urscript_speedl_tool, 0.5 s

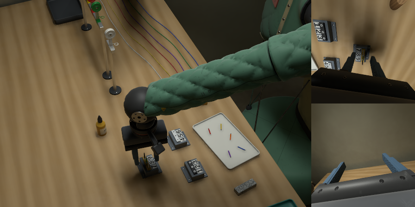R -243 735 1248, -83 7 -55, -54 14 83, 110. L -67 1064 831, 0 100 0, -98 0 -22, 44. Camera 1114, -3 72 70, 100 4 0

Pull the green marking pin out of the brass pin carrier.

speedl(in_tool([0.000, 0.001, 0.000, 0.00, 0.00, 0.00]), a=5) # right
rq_move(0) # right
speedl(in_tool([-0.002, 0.001, -0.001, 0.00, 0.01, 2.14]), a=5) # left
rq_move(154) # left
